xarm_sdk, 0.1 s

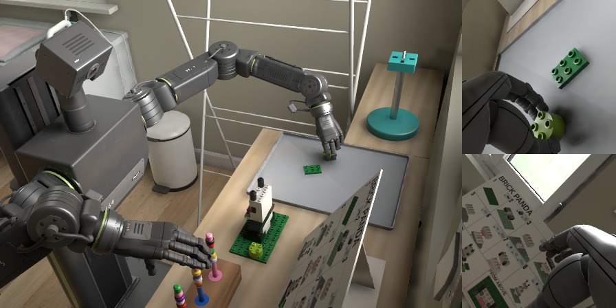R 470 -280 286, 31 14 -94, 85 40 34, 81, tips 13 -10 103, 18 89 104, 3 90 105, -11 90 102, -24 88 86. L 559 396 23, 16 10 -98, -53 85 0, 30, tips 13 -16 104, 20 -60 105, 6 -59 106, -8 -34 55, -18 -33 50. Base. Camera 771 -652 854, -36 70 -61, 91 40 -8
right.set_servo_cartesian([470.5, -279.8, 286.0, 160.0, 0.1, 114.9])
right.set_gripper_position(850)
right.move_thumb(12.5, -10.4, 103.3)
right.move_index(17.7, 89.0, 104.3)
right.move_middle(3.3, 89.6, 105.3)
right.move_ring(-10.5, 89.9, 102.2)
right.move_little(-23.7, 87.8, 85.8)
left.set_servo_cartesian([559.5, 395.5, 23.2, 179.8, 11.0, -148.2])
left.set_gripper_position(318)
left.move_thumb(13.0, -16.3, 104.5)
left.move_index(20.1, -59.5, 105.4)
left.move_middle(5.7, -58.6, 105.8)
left.move_ring(-8.2, -33.9, 55.2)
left.move_little(-18.0, -32.6, 50.0)
base.move(0.0, 0.0, 0.0)

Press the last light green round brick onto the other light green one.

right.set_servo_cartesian([470.5, -279.7, 286.0, 160.0, 0.0, 114.9])
left.set_servo_cartesian([559.5, 395.2, 23.8, 179.8, 11.0, -148.2])
left.set_gripper_position(242)
left.move_thumb(12.5, -18.2, 104.5)
left.move_index(20.1, -54.5, 105.4)
left.move_middle(5.7, -55.2, 105.3)
left.move_ring(-8.2, -34.0, 55.3)
left.move_little(-17.9, -32.6, 50.1)
base.move(-0.2, 0.1, 0.0)
